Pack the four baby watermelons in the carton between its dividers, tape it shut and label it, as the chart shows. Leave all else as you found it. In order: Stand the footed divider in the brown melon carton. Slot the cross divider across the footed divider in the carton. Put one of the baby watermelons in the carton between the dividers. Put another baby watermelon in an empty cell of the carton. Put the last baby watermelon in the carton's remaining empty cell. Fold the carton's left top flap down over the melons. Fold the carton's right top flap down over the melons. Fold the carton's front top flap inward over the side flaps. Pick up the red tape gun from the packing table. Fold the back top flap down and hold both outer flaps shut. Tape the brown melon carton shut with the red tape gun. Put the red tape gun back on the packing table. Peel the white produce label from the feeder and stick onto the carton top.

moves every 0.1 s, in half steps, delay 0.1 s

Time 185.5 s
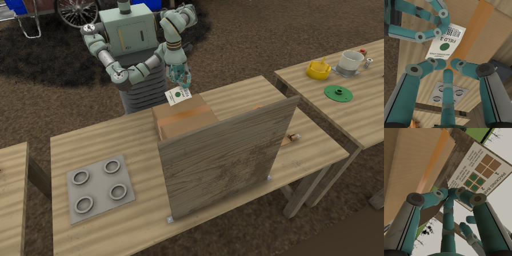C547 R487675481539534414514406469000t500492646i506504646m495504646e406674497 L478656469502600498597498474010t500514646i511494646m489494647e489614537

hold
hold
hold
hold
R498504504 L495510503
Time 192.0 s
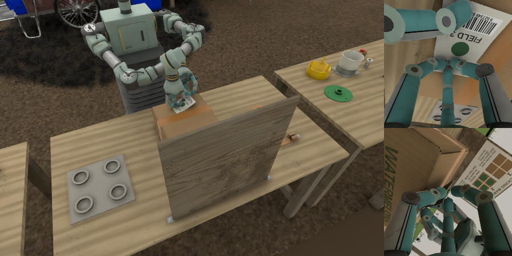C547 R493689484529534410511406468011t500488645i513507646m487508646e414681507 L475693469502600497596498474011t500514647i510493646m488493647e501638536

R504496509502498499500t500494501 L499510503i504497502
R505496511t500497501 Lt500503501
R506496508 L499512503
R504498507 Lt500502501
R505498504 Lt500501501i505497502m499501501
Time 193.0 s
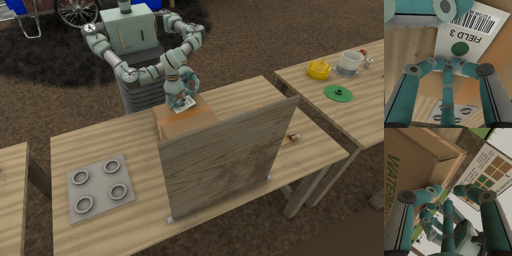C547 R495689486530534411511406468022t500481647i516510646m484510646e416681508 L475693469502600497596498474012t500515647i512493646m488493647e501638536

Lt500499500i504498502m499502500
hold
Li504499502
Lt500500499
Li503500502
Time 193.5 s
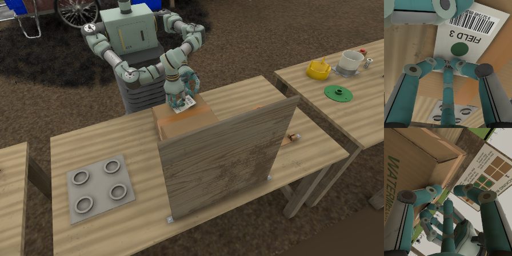C547 R495689486530534411511406468022t500481647i516510646m484510646e416681508 L475693469502600497596498474012t500514647i512492647m488494647e501638536

R498496504499498498500t500492500i508504500m493504500 Lt500499499
R496496512497494499500t500486500i513507500m488506500
R496494527496484498500m489506500 L501510502m500499500
R497494546494474499500e481492479 L505510504
R498494562492466498500t500493500e477488472 L509508506i504499503
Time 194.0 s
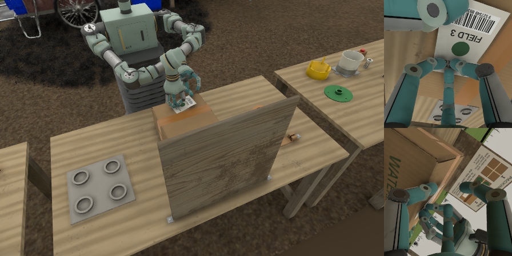C547 R495688490536532412512405470046t500470646i528516646m473516646e415681507 L475693469501600497596498474010t500513646i511493646m488495646e501638536

R498492572490460500500t500494500 L517504510
R497490577487456499500t500499500 L526504514m501499500
R498488579487454499500 L537504519i506501503
R498488579489456498500e480466470 L542504520i507501503
R498490576489456498500t500501500 L545504523t500501501i508502503
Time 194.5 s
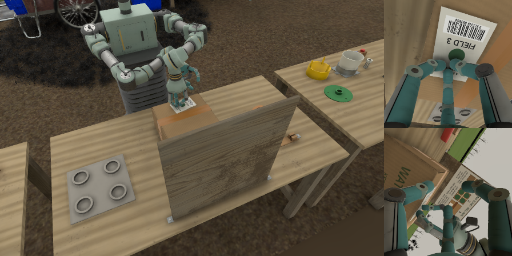C547 R496687503558526423518403481051t500466646i529517646m472516646e411679503 L478693471501600497596498474009t500512646i508492646m488493646e504638537

R497490567490462500500 L547504524i509502503
R499494552493470500500 L547506524i510502503
R498496533496482501500 L547504524
R498496518 L547504524i510500503
L545500523
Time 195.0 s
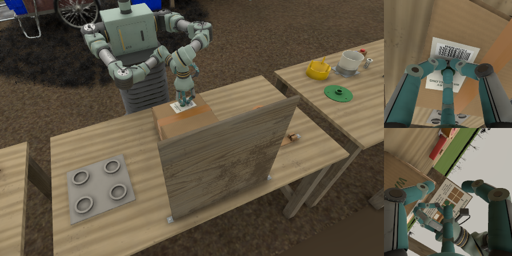C547 R496685515574522436521403491050t500467646i529517646m472516646e409673499 L488693475501600497596498474009t500513647i510494646m489493646e512638543

R498496504500498500500 L542492522
L534472518t500509500i517495502m493496500
L522442514t500517500i524489501m486492500
L510414508t500523500i523486498m479488500
L501400504i511490498
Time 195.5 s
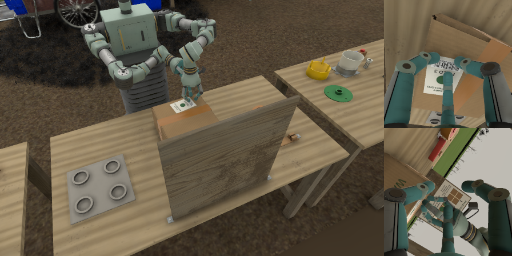C547 R497685515575522437521403491050t500467646i529517646m472516646e409673499 L495689478501600498596498474036t500524647i528488648m481489646e515635547

L497408502i502495498
L496428501i497499500
L497452502
hold
Li499500500
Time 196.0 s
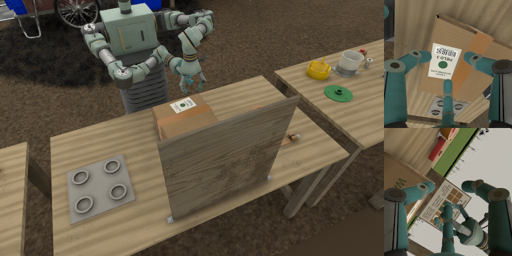C547 R496685515574522437521403491050t500467646i529517646m472516646e408673499 L495674478502600498596498474060t500537647i534481647m467481646e512625547

L497494502
hold
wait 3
L496496501
L493496497
hold
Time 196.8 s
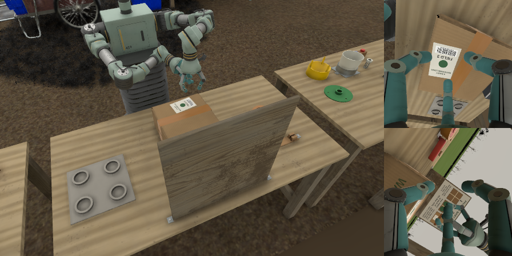C547 R497685515575522437521403491050t500467646i529517646m472516646e408673499 L495673478502600498596498474060t500537647i533481647m467481646e512624547

hold
hold
hold
hold
hold
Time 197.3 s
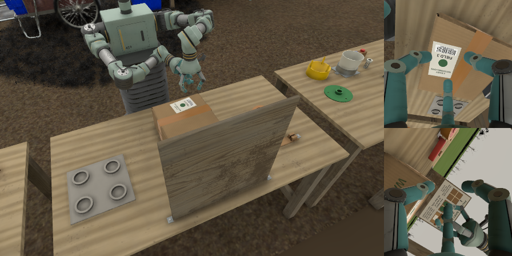C547 R497685515575522437521403491050t500467646i529517646m472516646e408673499 L495673478502600498597498474060t500537647i533481647m467481646e511624547

hold
hold
hold
hold
hold
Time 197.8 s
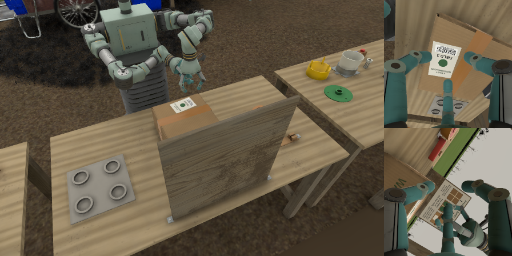C547 R497685515575522437521403491050t500467646i529517646m472516646e408673499 L494673478502600498596498474060t500537647i533481647m467481646e511624547

done
